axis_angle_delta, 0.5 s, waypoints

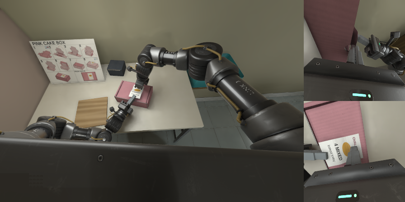R 565 114 90, 13 26 -96, 98 -18 8, 0. L 481 138 89, 90 -43 0, 0 0 100, 0. Base. Head 3 60. Camera 116 3 686, 50 3 -87, 5 -100 0

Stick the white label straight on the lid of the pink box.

right position: 0.1 0.0 -0.5; rotation: -0.64 -0.43 -0.64 0.1
left position: 0.0 0.0 -0.1; rotation: -0.55 0.24 -0.80 0.2; gripper: 1.3
base: 0.0 0.0 0.0
